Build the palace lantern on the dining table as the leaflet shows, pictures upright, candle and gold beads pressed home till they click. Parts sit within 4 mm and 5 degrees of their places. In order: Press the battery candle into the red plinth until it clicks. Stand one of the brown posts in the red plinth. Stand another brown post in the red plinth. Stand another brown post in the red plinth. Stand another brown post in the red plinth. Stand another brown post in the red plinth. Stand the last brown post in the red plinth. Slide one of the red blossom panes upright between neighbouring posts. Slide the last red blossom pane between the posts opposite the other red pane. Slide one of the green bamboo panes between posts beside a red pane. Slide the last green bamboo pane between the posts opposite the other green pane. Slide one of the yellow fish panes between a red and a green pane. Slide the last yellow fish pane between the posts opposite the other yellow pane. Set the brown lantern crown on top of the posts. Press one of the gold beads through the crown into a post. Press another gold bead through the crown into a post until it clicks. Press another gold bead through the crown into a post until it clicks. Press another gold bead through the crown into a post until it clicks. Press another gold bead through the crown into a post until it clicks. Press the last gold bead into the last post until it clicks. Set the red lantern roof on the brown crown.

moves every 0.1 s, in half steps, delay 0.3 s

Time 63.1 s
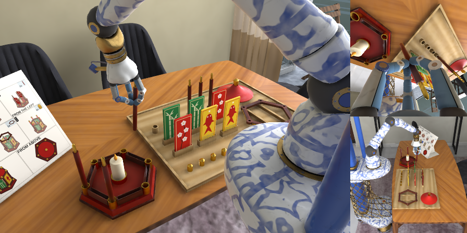C535 R466607421519597514572476565005t500493643i512504645m489503645e512506372

R474516462
R476520466502500499500
R481522470502500499500
R487524481
R492526490
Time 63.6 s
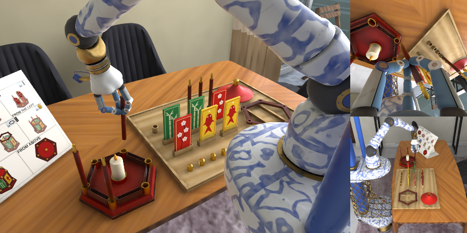C535 R459609411521596516571473565005t500493643i512504645m489503645e509509368

R496522495
R499516498
hold
hold
hold
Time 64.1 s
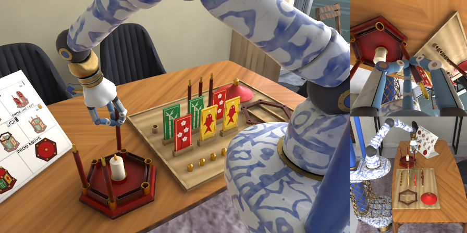C535 R455615407522596517571472565005t500493643i512504645m489503645e505513366

hold
R500502500
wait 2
R502506499506500494500
R503508501511500488500
R500508500511500488500
R502508499508500493500
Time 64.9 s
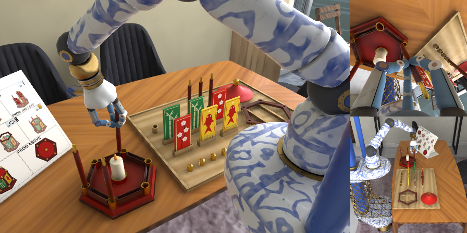C535 R456616407523595519571470564005t500493643i512504645m489503645e504515365

R503504501505500496500
hold
R500502500
hold
hold
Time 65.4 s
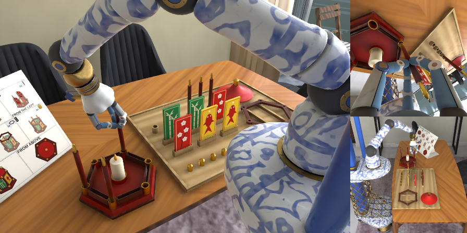C535 R456617407529593524569462562005t500493643i512504645m489503645e502518363

hold
R502504499499500503500
R502508499
R502510499
R500512500
R500514500
R500514500
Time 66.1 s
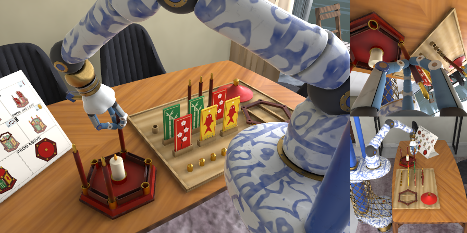C535 R456618407528593524569463562005t500493643i512504645m489503645e502518363

R500514500
R500512500
R500512500
R500514500
R500514500
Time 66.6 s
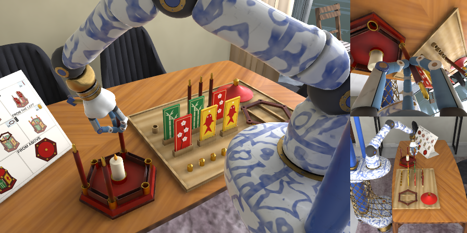C535 R456621407528593524569463562005t500493643i512504645m489503645e501519363

R500514500
R500512500
R501510502
hold
hold
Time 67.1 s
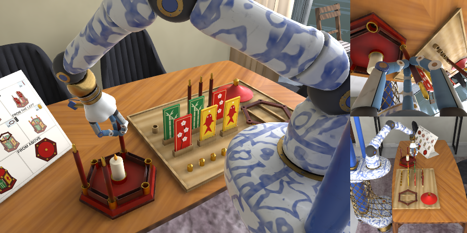C535 R456624407528593524569463562005t500493643i512504645m489503645e500521363

R500502500
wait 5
R502502499t500499500i492499496m508499496
Rt500494502i497502499m502502499
R500500500t500487503i505506501m495507501
R500498500t500485503i508508502m491509502
R500496500i508507502m491508502
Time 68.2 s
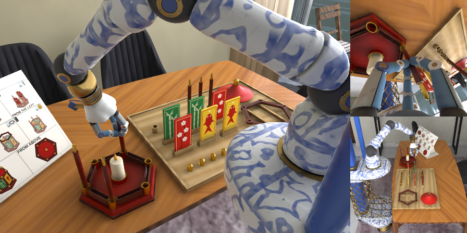C535 R456624407528593524569463562006t500492643i512504645m489503645e500521363

R500494500499500503500i505504501m494504501
R501484502496500506500m498501500
R503470503491500510500
R506462504486500515500
R506460504484500520500
